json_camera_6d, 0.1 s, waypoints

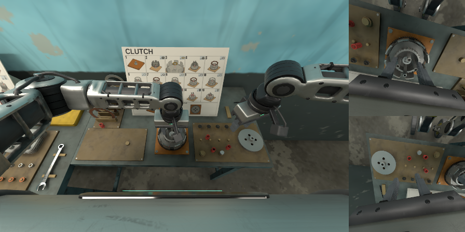R 230 35 446, 0 54 84, -94 28 -18, 42. L -9 63 512, 0 54 84, -100 -1 0, 51. Base. Head 0 57. Camera 528, 0 -54 -84
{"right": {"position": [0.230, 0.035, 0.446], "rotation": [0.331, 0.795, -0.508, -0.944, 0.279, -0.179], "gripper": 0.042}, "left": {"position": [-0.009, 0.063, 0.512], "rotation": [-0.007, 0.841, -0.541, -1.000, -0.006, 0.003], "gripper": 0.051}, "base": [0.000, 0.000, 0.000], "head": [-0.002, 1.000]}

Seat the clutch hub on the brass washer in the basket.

{"right": {"position": [0.230, 0.034, 0.446], "rotation": [0.331, 0.795, -0.508, -0.944, 0.278, -0.179], "gripper": 0.042}, "left": {"position": [-0.010, 0.062, 0.511], "rotation": [0.008, 0.839, -0.544, -1.000, 0.004, -0.009], "gripper": 0.041}, "base": [0.000, 0.000, 0.000], "head": [0.000, 0.998]}
